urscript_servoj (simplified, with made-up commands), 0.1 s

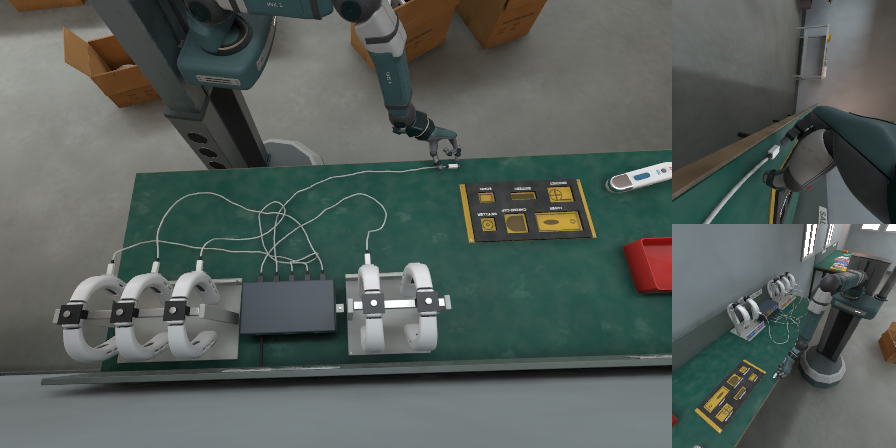R joints 6 74 89 -39 -60, 706 -92 19, 43 -57 -70, 80 61 0, 28, tips 15 17 124, 15 77 125, 7 43 74. Torso joints 716. Base. Camera 472 -680 989, -8 32 -94, 99 16 -3
servoj([0.1087, 1.2891, 1.5568, -0.6839, -1.0387])
rq_move(180)
set_thumb([0.015, 0.017, 0.124])
set_index([0.015, 0.077, 0.125])
set_middle([0.007, 0.043, 0.074])
set_torso([0.716])
set_base([0.000, 0.000, 0.0000])

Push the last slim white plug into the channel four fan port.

servoj([0.1081, 1.3120, 1.5368, -0.6881, -1.0386])
set_thumb([0.015, 0.018, 0.124])
set_middle([0.006, 0.043, 0.073])
set_base([0.000, 0.000, 0.0001])
